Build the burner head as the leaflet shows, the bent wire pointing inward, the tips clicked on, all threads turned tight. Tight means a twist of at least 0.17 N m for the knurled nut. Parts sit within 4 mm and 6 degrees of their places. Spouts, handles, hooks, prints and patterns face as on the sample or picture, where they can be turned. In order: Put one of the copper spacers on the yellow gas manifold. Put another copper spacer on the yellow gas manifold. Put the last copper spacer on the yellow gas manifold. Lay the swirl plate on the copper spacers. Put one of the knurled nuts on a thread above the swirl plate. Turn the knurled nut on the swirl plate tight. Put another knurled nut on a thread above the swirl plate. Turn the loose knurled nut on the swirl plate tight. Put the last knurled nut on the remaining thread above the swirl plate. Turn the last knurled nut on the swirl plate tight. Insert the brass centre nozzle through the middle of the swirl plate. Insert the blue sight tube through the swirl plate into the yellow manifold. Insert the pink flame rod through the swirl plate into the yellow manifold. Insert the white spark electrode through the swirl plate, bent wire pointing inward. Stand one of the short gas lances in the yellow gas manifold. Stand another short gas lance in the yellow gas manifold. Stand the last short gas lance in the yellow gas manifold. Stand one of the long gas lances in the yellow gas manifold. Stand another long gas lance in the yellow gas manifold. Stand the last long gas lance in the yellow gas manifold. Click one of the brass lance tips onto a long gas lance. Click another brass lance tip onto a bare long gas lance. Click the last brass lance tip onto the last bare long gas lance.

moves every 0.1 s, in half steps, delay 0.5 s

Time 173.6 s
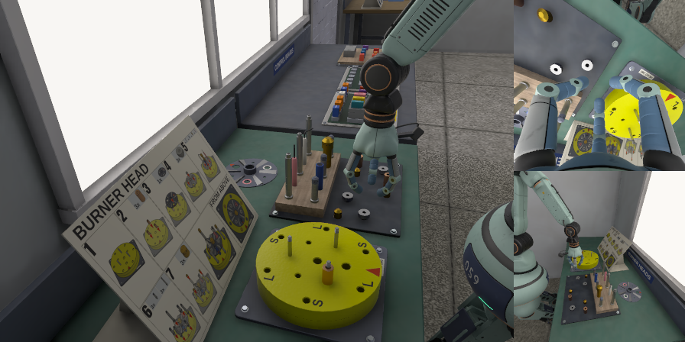C531 R566621435499600499467499406036t500473647i523513647m477513647e610490403

R547514588
R540532572
R528548553
R513548529
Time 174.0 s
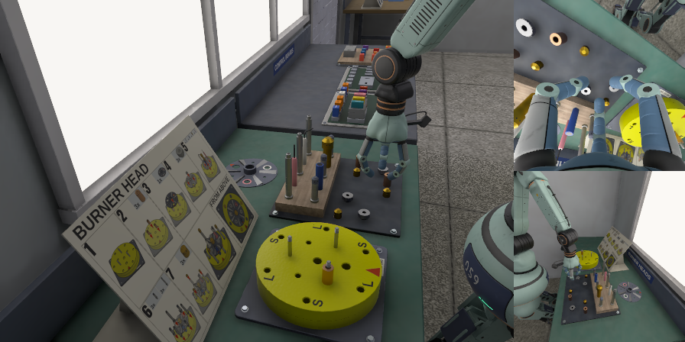C531 R577623455499600499467499406036t500473647i523513647m477513647e609492411

R504538510
R500520500
hold
hold
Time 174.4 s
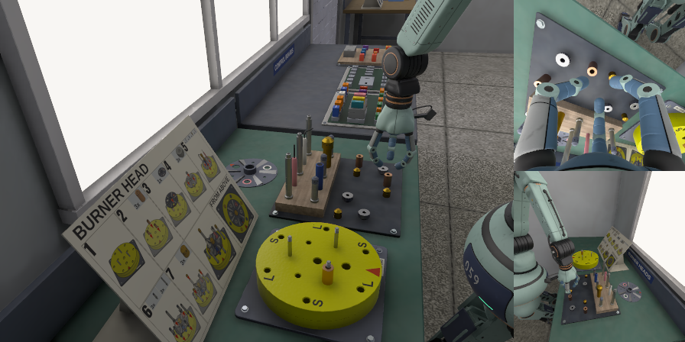C531 R586629470499600499467499406036t500473647i523513647m477513647e607496424

hold
R500514500
R500528500
R500532500
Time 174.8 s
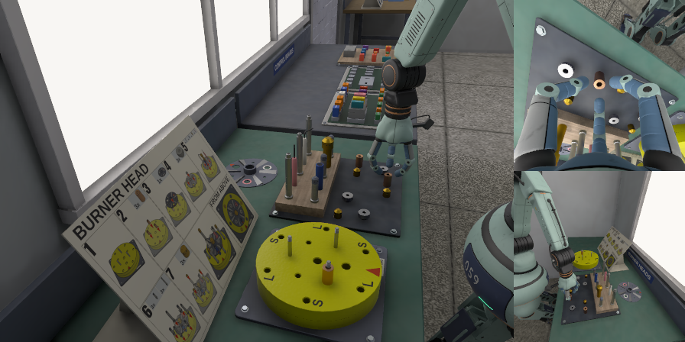C531 R586635472500600500467499406036t500473647i523513647m477513647e604498428

R500528500
R500516500
hold
hold
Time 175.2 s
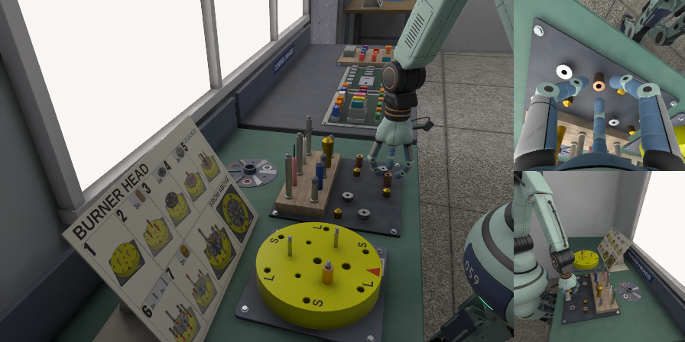C531 R586638472500600500467500406036t500473647i523513647m477513647e603499430

Rt500506500i495497500m505497500
Rt500504500i498499500m502499500
Rt500506498i493496497m507496497
Rt500505500i495497500m504497500
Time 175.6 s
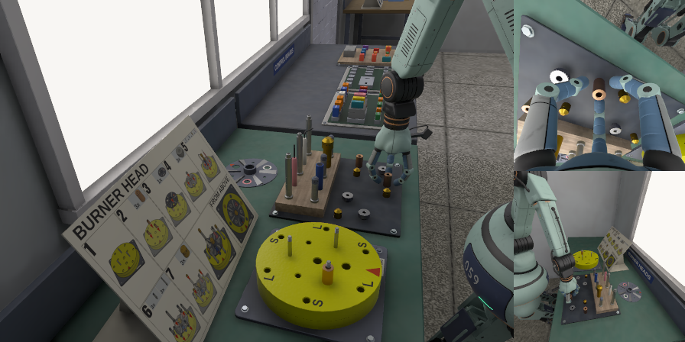C531 R586642472500600500467500406036t500473647i523513647m477513647e601501433

Ri496498500
Rt500503501
Rt500504500i497498500m504498500
Rt500503499i497498499m503499499
Rt500507497i492495496m509495496
